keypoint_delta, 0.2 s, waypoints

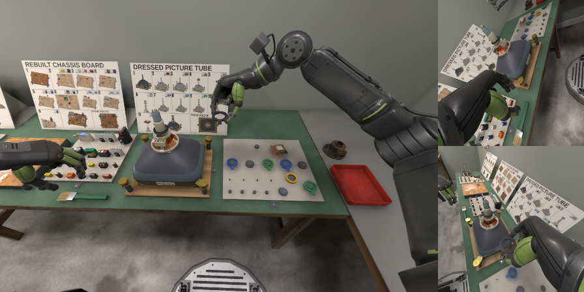R 4 274 377, -36 87 -34, -68 0 73, 25, tips 16 17 124, 15 71 125, 7 44 68, -10 41 60, -21 40 54. L -379 355 216, -1 100 1, -73 0 -68, 41, tips 15 -19 124, 24 -75 125, 7 -75 125, -10 -40 66, -22 -40 59. Base. Head 2 47. Camera 524, 0 73 68, 100 0 0

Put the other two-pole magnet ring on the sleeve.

R451478500488500510510500486t500504500i501495499m500500500r500500500l500499501 L500500500500500500501500499t500500500i500500500m500500500r500499499l500500500 B500500500 E498500
